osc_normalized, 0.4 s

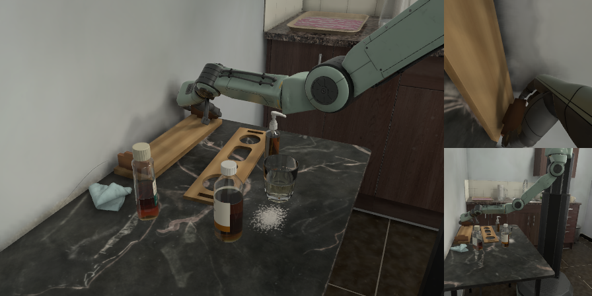R 264 -768 47, -60 -44 -67, 59 -81 0, 61, tips 20 2 149, 19 110 150, 8 55 76, -14 51 67. Base. Camera 744 317 548, -40 -79 -47, -89 45 0

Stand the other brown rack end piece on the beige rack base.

[-0.031, -0.024, -0.125, 0.000, 0.000, 0.000, 0.21, 0.000, 0.000, 0.000, 0.000, 0.000, 0.000, 0.000, 0.000, 0.000, 0.000, 0.000, 0.000, 0.000, 0.000, 0.000]
